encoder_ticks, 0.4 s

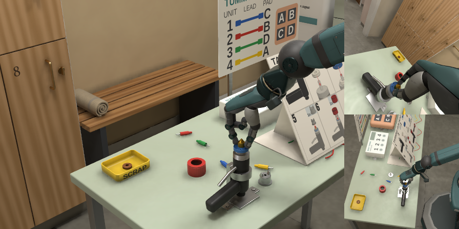R joints -20 -6 125 23 0, 473 164 161, 0 0 -100, 94 33 0, 7, tips 16 30 125, 16 61 126, 7 44 71. Torso joints 488. Camera -244 815 704, 75 -49 -44, -57 -82 -5
1824,1985,3474,2313,2050,7,16,30,125,16,61,126,7,44,71,488

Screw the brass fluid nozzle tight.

1824,1985,3474,2313,2050,1,1,35,124,29,56,126,7,44,71,488
